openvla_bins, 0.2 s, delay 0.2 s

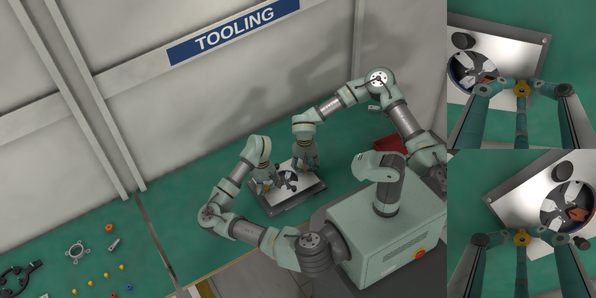R 310 66 1818, 15 63 76, -83 -34 45, 27, tips 0 -20 147, 20 11 148, -19 11 147. L 154 142 1789, 16 63 76, -38 75 -54, 27, tips 0 22 147, 19 -10 147, -18 -11 147. Base. Camera 1535, -16 -63 -76

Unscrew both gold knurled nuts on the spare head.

128 128 128 142 185 197 63 128 128 128 128 128 128 128 128 128 128 128 128 143 184 197 60 128 128 128 128 128 128 127 127 128 128 128 128
